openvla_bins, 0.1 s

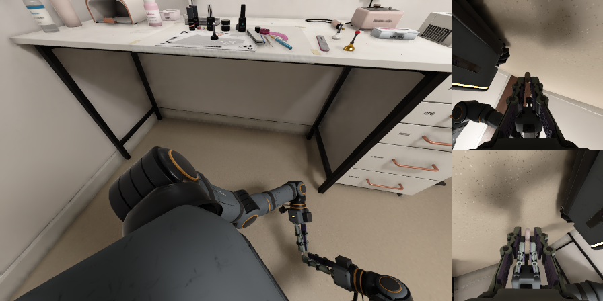R 329 425 591, -51 18 84, -86 -4 -51, 26. L 315 391 617, 5 98 -18, 86 5 51, 10. Camera 880, 0 -67 -75

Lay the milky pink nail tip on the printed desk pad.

133 129 119 128 128 128 143 128 128 128 128 128 128 18
